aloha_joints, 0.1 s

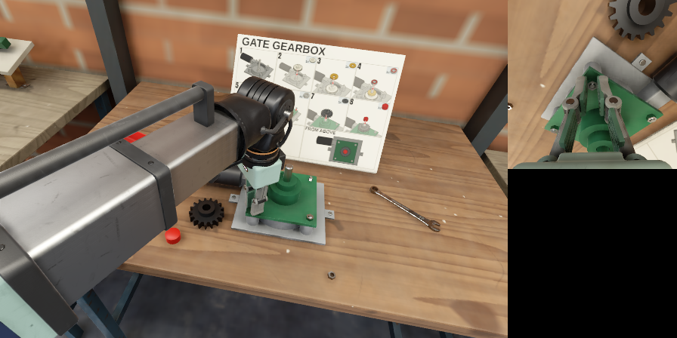R joints -4 88 94 94 0 -88 -154, 695 51 64, 0 0 -100, 37 93 0, 12. Torso joints 682. Base. Camera 384 -172 512, 59 44 -68, 64 -76 6
[-0.078, 1.539, 0.094, 0.094, 0.001, -1.540, -2.680, 0.13, 0.682, 0.000, 0.000, 0.000]

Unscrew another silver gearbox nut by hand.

[-0.078, 1.539, 0.094, 0.094, 0.001, -1.541, -2.681, 0.29, 0.682, 0.000, 0.000, 0.000]
